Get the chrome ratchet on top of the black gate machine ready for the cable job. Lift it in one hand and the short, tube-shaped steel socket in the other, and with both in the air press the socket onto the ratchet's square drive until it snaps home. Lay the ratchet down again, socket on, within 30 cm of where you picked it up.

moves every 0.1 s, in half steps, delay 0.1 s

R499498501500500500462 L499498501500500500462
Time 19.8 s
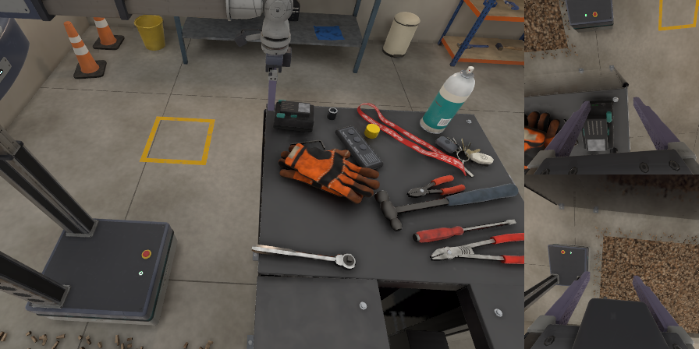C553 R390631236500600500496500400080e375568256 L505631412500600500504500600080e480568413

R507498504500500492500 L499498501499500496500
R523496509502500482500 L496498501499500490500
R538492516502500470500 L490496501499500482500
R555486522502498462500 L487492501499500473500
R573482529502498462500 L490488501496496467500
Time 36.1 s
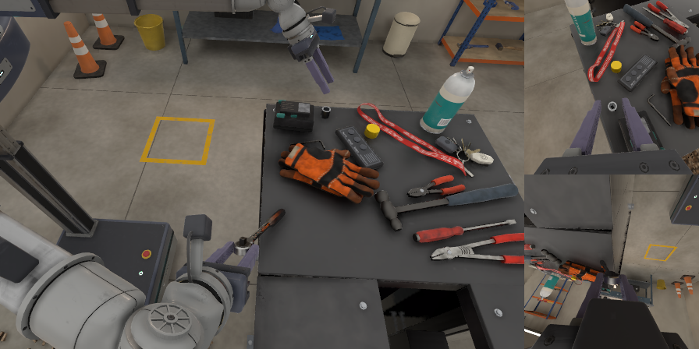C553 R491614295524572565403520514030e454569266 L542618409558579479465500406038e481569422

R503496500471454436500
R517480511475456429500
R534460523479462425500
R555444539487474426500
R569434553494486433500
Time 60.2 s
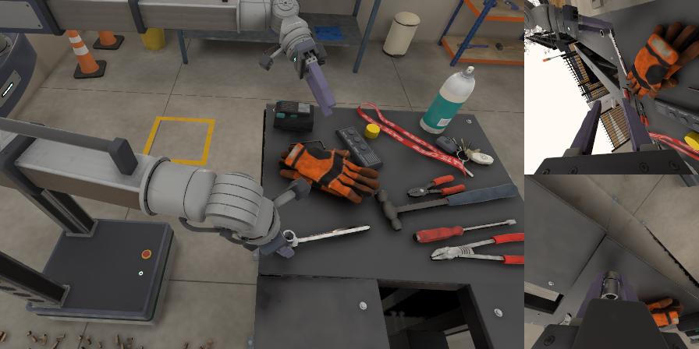C553 R510637306534593518454500589030e464577301 L533602365539537415510589544038e484577418

R497526500500500500500e499530501 L499522501e500530500
hold
R497496500 L497496500
hold
hold
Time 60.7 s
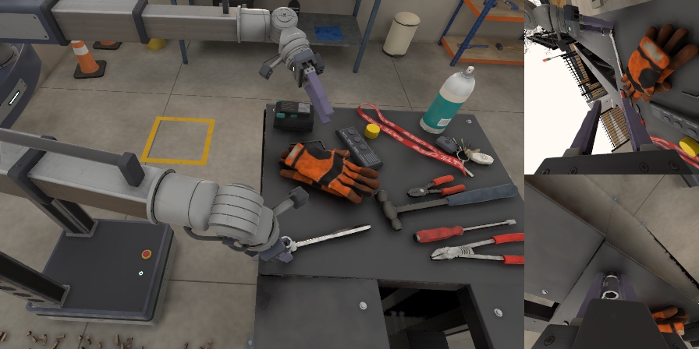C553 R510642306534593518454500589030e465583301 L533606365539536415511590543038e484583419

hold
R497496500500500500512
hold
hold
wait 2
R499498501
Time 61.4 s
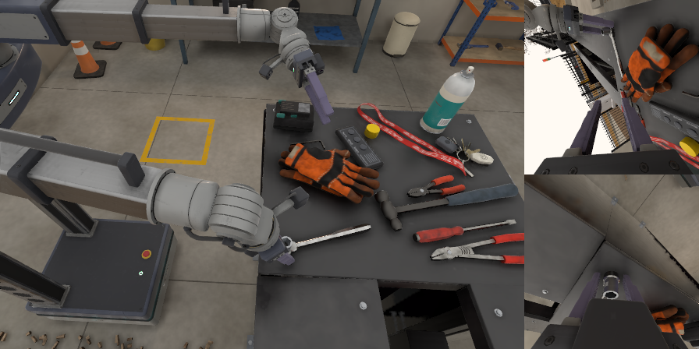C553 R510642306534592518454500589042e465583301 L533606365539536415511590543038e484583418

hold
R496494501501500496500
R494490500503500492500
R493486499506500489500
R492480497509500483500
R486460494516500470500
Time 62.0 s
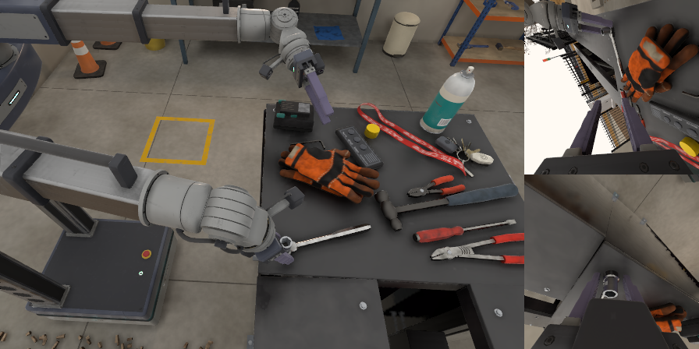C553 R510640306538591520454500589042e462583300 L533606365539536415511590543038e484583418

R477440491520502458500
R466434494515510455500
R459436501506518458500
R455436505502524459500
R453432504498526458500
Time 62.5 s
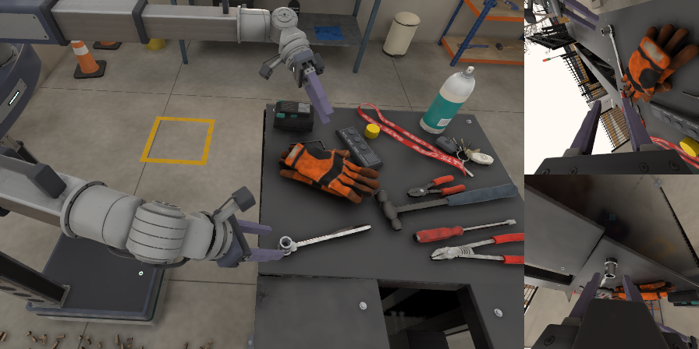C553 R504628305566571526460504591042e438583296 L533606365539536415511590543038e484583418

R455434502495524460500
R462442501493522467500
R473456501495516477500
R483470500496510484500
R492484500497506491500
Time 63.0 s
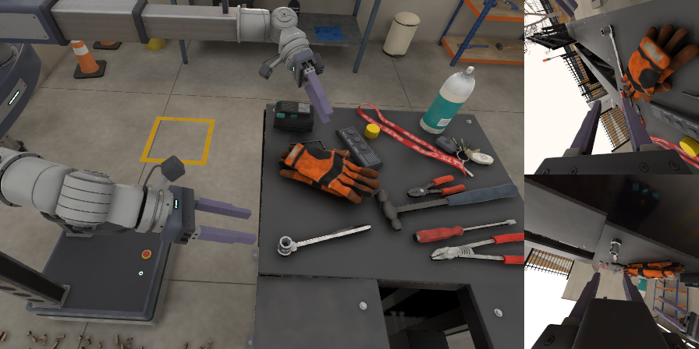C553 R494614305587548508482517597042e415583307 L533606365539536415511590543038e484583418

R496492501
hold
hold
hold
hold
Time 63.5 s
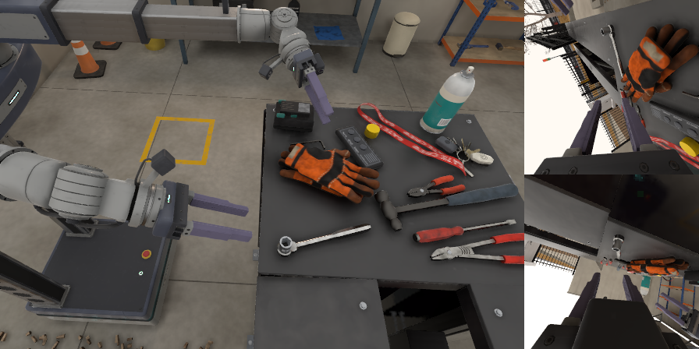C553 R493612305589545505485519597042e412583309 L533606365539536415511590543038e484583418

hold
hold
hold
hold
hold
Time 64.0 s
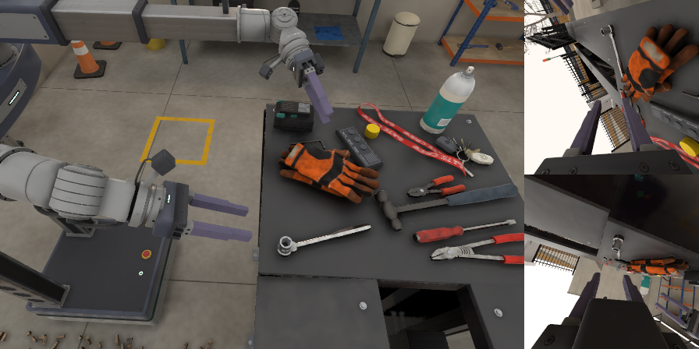C553 R493612305589545505485519597042e412583309 L533606365539536415511590543038e484583418

done
